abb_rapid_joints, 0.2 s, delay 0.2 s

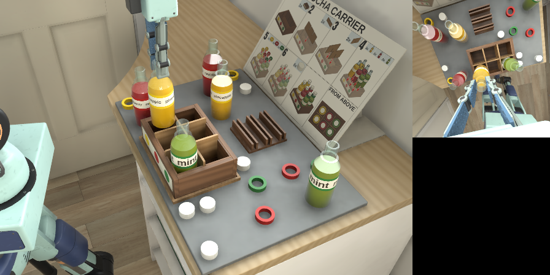R joints -43 2 -11 113 1 64 13, 350 202 251, -1 0 -100, 32 -95 0, 25. Torso joints 400. Base. Camera 355 -557 738, 9 73 -68, 99 -12 0
MoveAbsJ [-43.0,2.4,-11.2,113.4,0.7,64.4,13.0], vmax, fine, tool0;
g_MoveTo 25.2;
Set_torso [399.6];
Set_base [0.0,0.0,0.0];

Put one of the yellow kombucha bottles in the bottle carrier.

MoveAbsJ [-42.5,5.0,-11.0,117.2,1.3,58.2,12.4], vmax, fine, tool0;
g_MoveTo 11.7;
